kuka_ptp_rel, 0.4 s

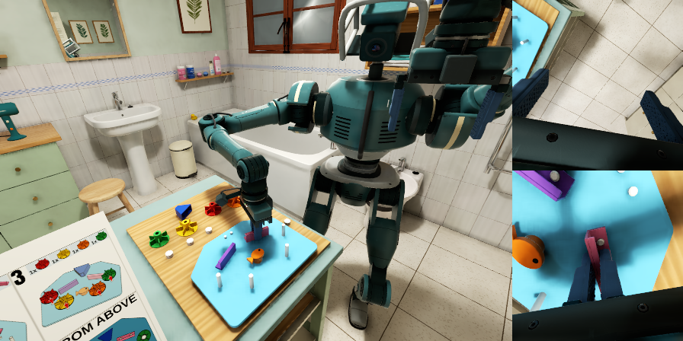R joints 79 52 -86 108 -98 88 97, 436 -225 49, 0 0 -100, -66 -75 0, 8. L joints 144 26 -112 88 -43 98 -124, 403 108 383, 0 0 -100, 0 100 0, 110. Torso joints 334. Base. Camera 885 11 527, -78 -40 -48, -43 90 -5

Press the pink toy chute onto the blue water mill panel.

R: PTP_REL {A1 -0.59, A2 0.00, A3 -0.22, A4 -0.17, A5 -0.55, A6 -0.68, A7 -0.20}
R: GRIP(23.9)
L: PTP_REL {A1 -0.04, A2 -0.07, A3 0.00, A4 -0.08, A5 0.00, A6 0.01, A7 -0.02}
